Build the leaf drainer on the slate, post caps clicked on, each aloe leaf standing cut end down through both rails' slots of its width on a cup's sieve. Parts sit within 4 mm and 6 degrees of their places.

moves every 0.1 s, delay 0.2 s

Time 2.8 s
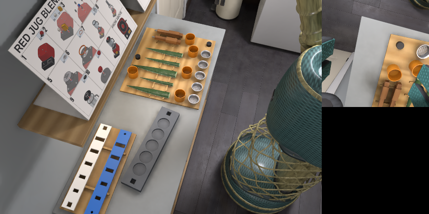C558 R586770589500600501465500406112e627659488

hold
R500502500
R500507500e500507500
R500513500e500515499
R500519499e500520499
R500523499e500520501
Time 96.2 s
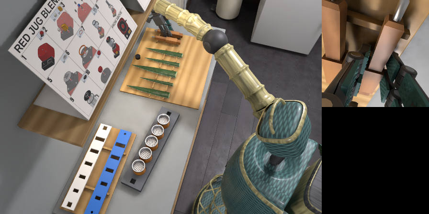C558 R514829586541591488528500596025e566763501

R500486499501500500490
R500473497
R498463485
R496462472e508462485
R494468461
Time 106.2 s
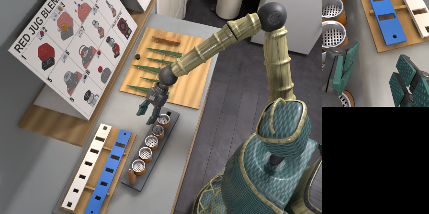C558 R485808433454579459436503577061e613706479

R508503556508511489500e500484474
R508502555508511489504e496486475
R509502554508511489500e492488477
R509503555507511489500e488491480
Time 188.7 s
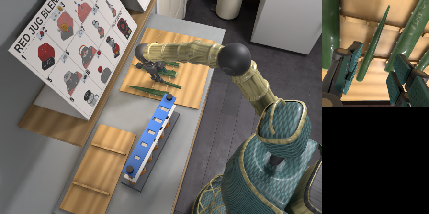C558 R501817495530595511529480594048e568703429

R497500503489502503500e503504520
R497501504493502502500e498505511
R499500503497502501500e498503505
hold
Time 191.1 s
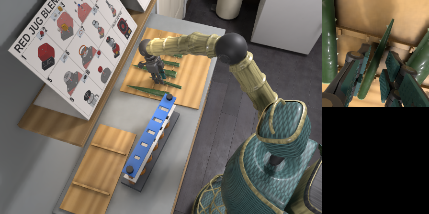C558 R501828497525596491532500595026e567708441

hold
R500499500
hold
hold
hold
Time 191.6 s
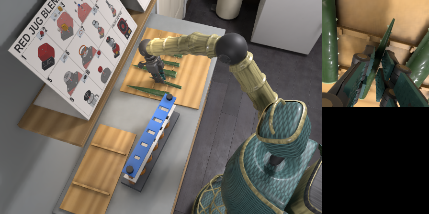C558 R501828497525596491532500595014e567708441

R500500500500500500497
hold
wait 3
R502495499502500505500e505492489
R503490498503500509500e512485479
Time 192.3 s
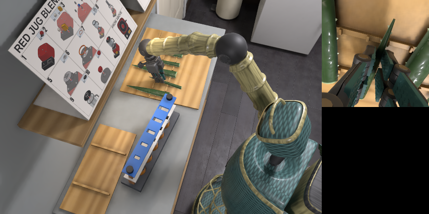C558 R501828497525596491532500595012e567708441

R506484497505500513500e523479481
R507482498505500516500e535474486
R509481498505500518500e539473486
R509482496506500518500e535476480
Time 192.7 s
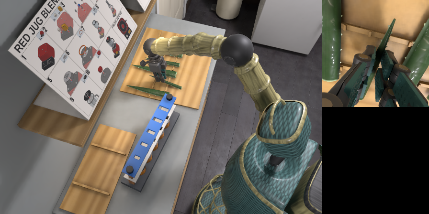C558 R502824496513599496532500595012e572703435

R510483495506500517500e538478483
R512483496505499517500
R513486496504496516500
R511489493503492514500
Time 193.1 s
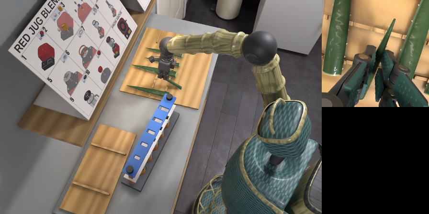C558 R506816494483598506531500595012e594690427

R508491490502488512500
R507492489501485511500
R508493490501485511500
R508494490501485510500e552505545
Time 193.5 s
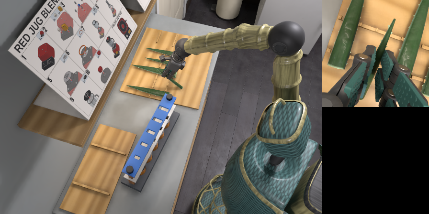C558 R511811491462592506517500598012e616685437

R509494491500485510500
R511495494498485510500
R511495495497484510500
R511495496498484511500
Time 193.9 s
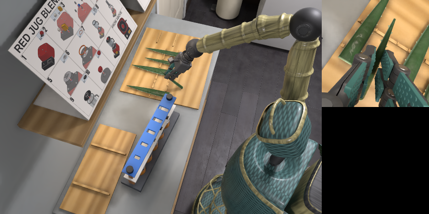C558 R514808487449586499497500600012e633688452

R511496496497485511500
R511496498496485510500
R511497500496485509500e541545552
R511497501495485509500e538550550
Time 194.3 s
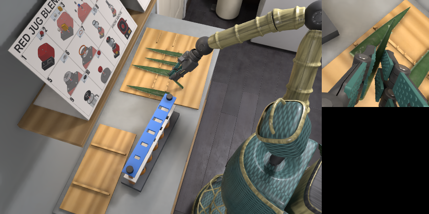C558 R519806485438576483474500596012e655700474

R512497502494484510500
R511498502494484509500
R510498503494484509500
R508498505493485508500
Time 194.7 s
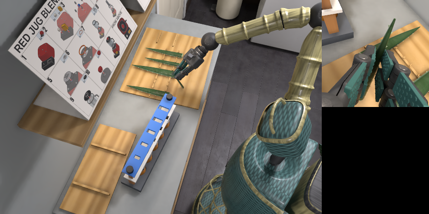C558 R525804486434563460449500586012e675726500

R508498507493485508500
R508498507493484508500
R507497507492485508500
R505496508492486507500
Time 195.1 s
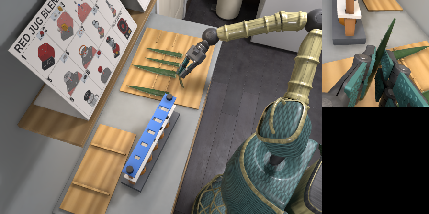C558 R529803488438551440430500572012e680747513

R504496507493488505500
R502497505495492503500
R501498501497496502500
hold
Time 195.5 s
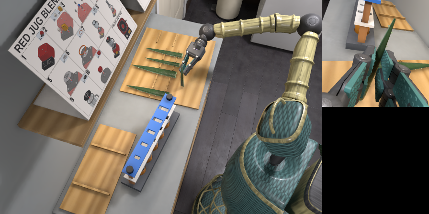C558 R532802492447539424418500557012e677756518

R499500499
hold
hold
hold
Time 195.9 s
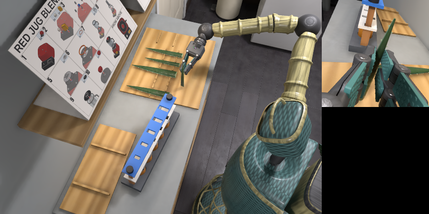C558 R532802492449537422417500555012e677757519

R500486499e501497498
R500472499e503494496
R499460498e502487493
R498453495500499500500e500482491
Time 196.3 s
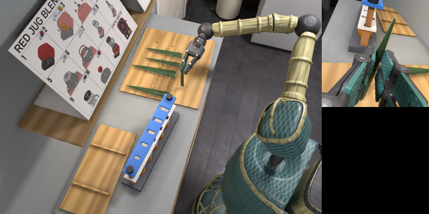C558 R532798492449537422417500555012e678755518

R493452485500498500500e494480491
R489457475499497500500
R485463467499496501500
R482468461499496501500
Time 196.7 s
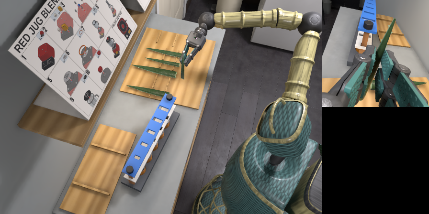C558 R530781489450537422416500554012e677749515

R481471458499496501500
R481473458498495502500
R482474458498495502500e477485495
R481476458499496502500e477485494
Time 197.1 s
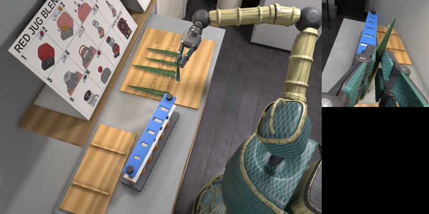C558 R522764471455535418412500548012e665736510

R480482455499498502500e476484492
R478488452499498502500e475483491
R478493452500499501500e473484491
R478497453
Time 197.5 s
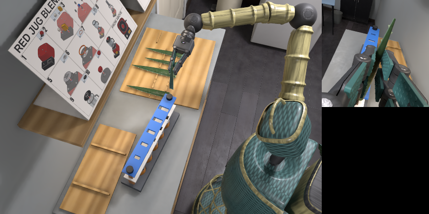C558 R513755452459533415410498543012e654728506

R479498453
R479499452
R478499452
R478499452
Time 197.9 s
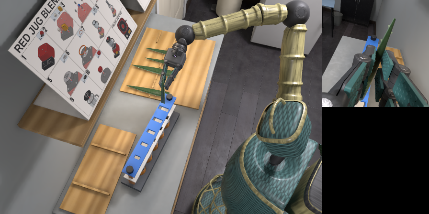C558 R503753431459533415409497542012e641721501

R478499452e468490487
R478499452e467491487
R478498452e467490484
R479498452e466491483
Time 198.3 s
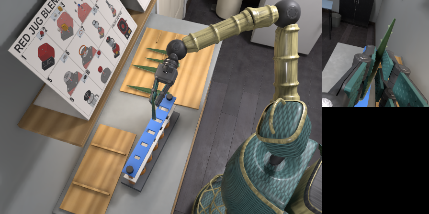C558 R494752409459533415409497542012e627716495

R479499452
R478499453
R479502455
R481507459
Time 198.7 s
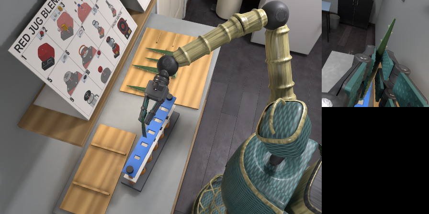C558 R484752388460533415409497542012e611711486

R488515475
R496520493
R500514502
R501505501
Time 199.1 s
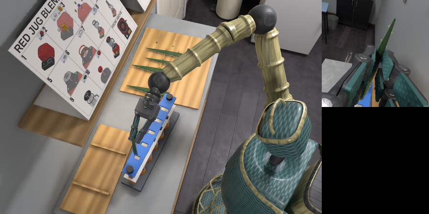C558 R477756373459533415409497542012e601712482

hold
hold
hold
hold
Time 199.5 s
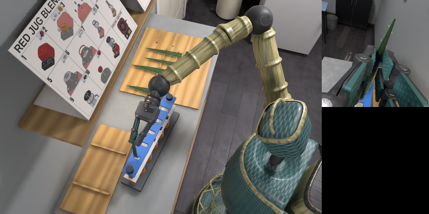C558 R477759374459533415410497542012e600713483

hold
R500506501501502500500
R501512502501504500500
R501512501
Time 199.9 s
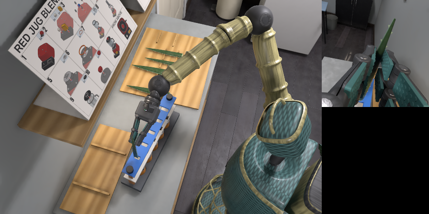C558 R477759374459533415410497543012e600713483

R500510500
R499509499
R500508499
R500505500
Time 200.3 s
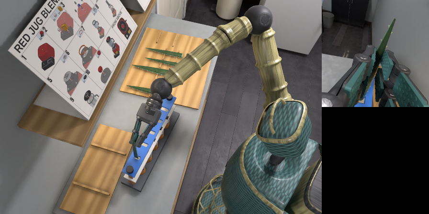C558 R477764374456533417411497546012e599715485

hold
hold
hold
R500511499
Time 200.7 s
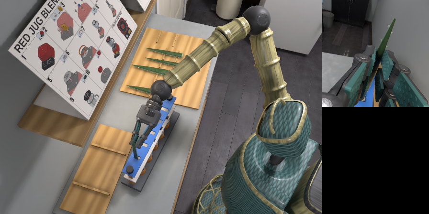C558 R477766374456533417411497546012e599716486

R500523499
R499529500
R500529500
R500524500
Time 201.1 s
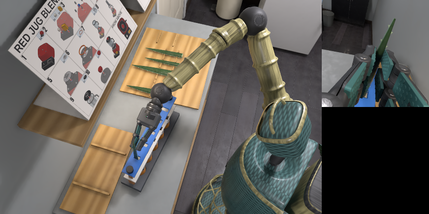C558 R477774374456534417411497546012e595720489

R500519500501500500500
R500511500504500498500
R500504499508500496500
R500499498512500494500e511454453
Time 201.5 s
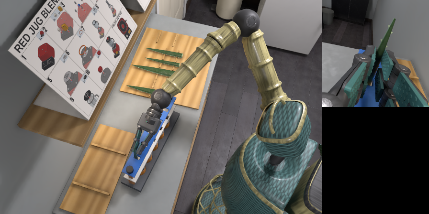C558 R477783375456536417411497546012e592723490

R500500499516501493500
R500500500517501492500
R500500499517501492500
R499501499518501492500
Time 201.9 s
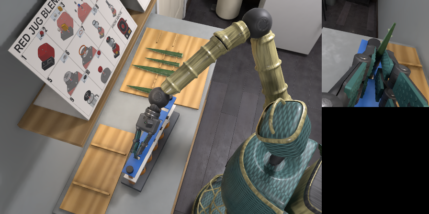C558 R477783374460553425411496545012e596708473

R499501499518501491500
R500501499517501491500
R500502499517501492500
R499503499518501492500e498490437
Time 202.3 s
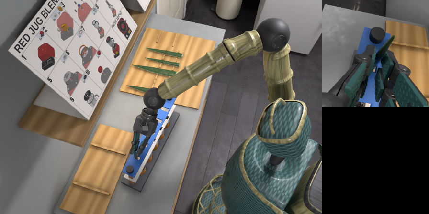C558 R477783374469577445411497546012e599689434

R499504498518500491500e493497451
R499505498517500491500e490501465
R499505499517501491500e488503473
R500504498517501492500e487504473
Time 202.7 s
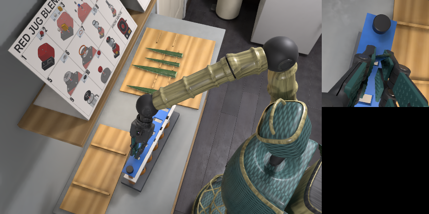C558 R477785373480592467411497546012e597687412

R500505497516500493500e487505473
R499505498513500494500e488505478
R499503499509501495500e490505485
hold
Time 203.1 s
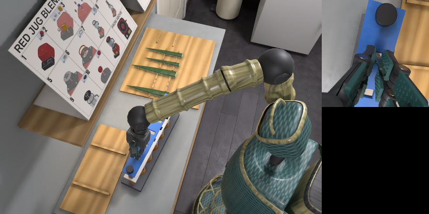C558 R476787373490599489411496546012e591689401

R500500500501500499500
hold
R500501499
hold
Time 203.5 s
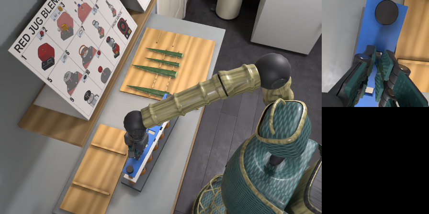C558 R476787373493600493411497546012e590690400

R501500500
hold
R500501499
R500503495e497501504
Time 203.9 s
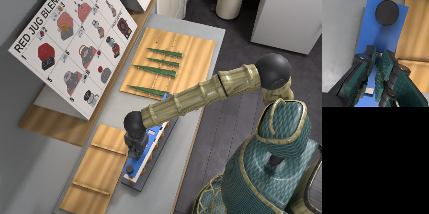C558 R476788373493600493411497546012e590689400

R500504495500500500520e496501506
R500502498e498500504
Re500500501
hold
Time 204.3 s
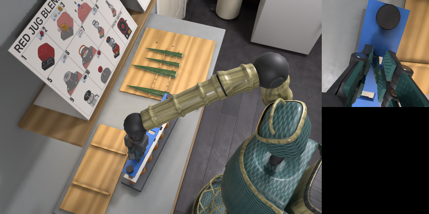C558 R476789371493600493411497546028e589690401

hold
hold
hold
hold
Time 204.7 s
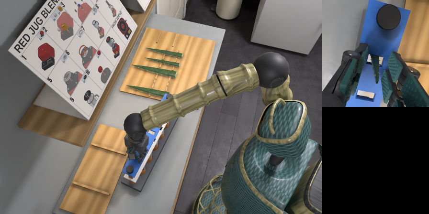C558 R476789371493599493411497546032e589690401

hold
hold
hold
hold
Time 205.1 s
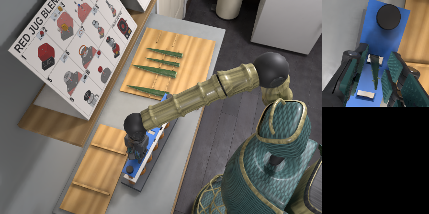C558 R476789371493599493411497546032e589690401

hold
hold
hold
hold
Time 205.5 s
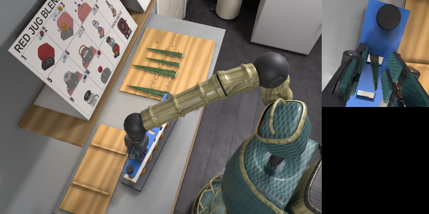C558 R476789371493599493411497546032e589690401

hold
hold
hold
hold
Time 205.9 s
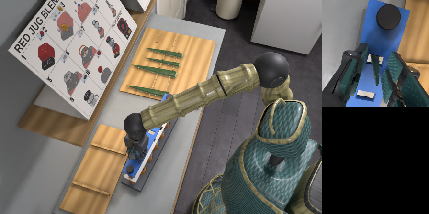C558 R476789371493599493411497546032e589690401

R507490506e506497519
R513481514501500500500e511495540
R513478529501503499500e510498550
R508482541501506498503e509499539
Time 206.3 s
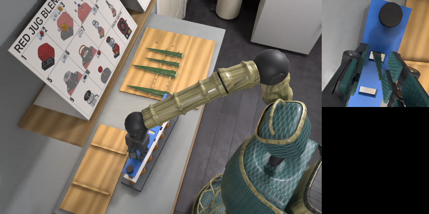C558 R479785374492600494411496546032e591689409

R499492548502509497500e504501522
R492501550503511497505e496503511
R489506553503513496500e492505509
R489506554503513496500e490505508
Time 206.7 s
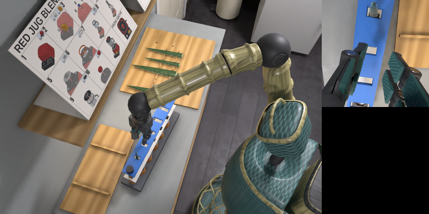C558 R480780394495600497418498557037e593689422

R490506553503512496500e489506508
R491506552503512497504e488506508
R492508553504513497500e488507508
R493508553504513496500e487508509
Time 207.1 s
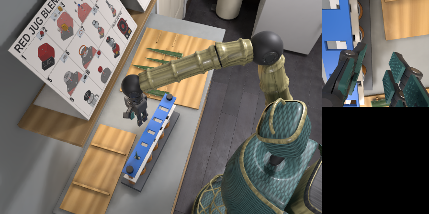C558 R476783418501600500430501572041e589692427

R495508552503512496500e487508510
R496510552503512497504e487508511
R498510553503513496500e487509511
R500511553503513496500e486511512
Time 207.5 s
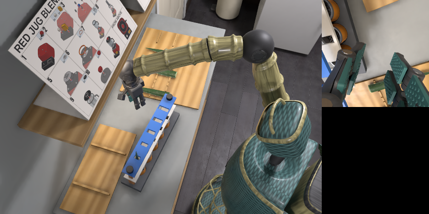C558 R473787441507600503446501584045e583695432

R501512552503513496500e487511514
R502513551503513496503e486512515
R504514552503513496500e487513516
R505515551502513496500e488514517
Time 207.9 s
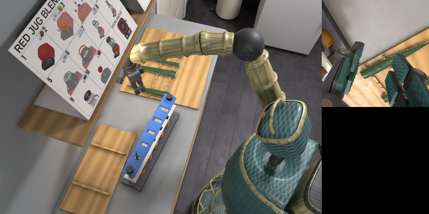C558 R474792462513599504462502592047e579699437

R507515550502513496500e488514518
R509516550502513496500e489515519
R510517550502513496500e489516521
R512518549501513495503e489517522
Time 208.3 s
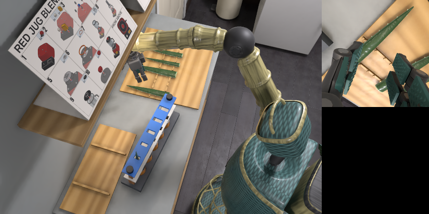C558 R478800488521598502484502599048e573707448

R514518548501513495500e491517523
R515519548501513496500e492519524
R515520547501512496500e493520524
R516520545501512495500e493521525
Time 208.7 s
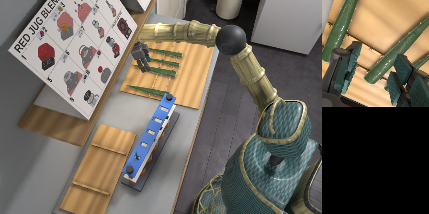C558 R484808510528596497505502600051e569715459

R516519545501512495500
R515519543500512496500
R511518532500509497500e491519512
R507515520501505498500e488512501
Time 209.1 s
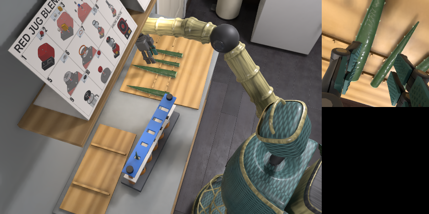C558 R491817530534594491523501597051e565725470

R503507507501502499500e492505496
R501501501
hold
hold
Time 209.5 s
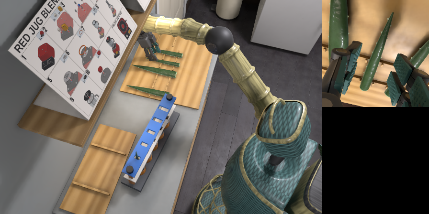C558 R493821535535593489529500596051e562729471

hold
hold
R499499498
hold
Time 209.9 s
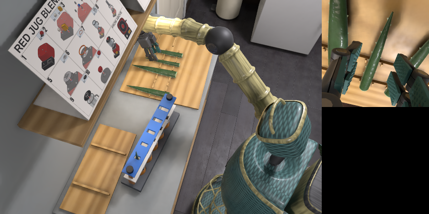C558 R493821535535593490528500596051e562729471

R499499498
hold
R501499500
hold
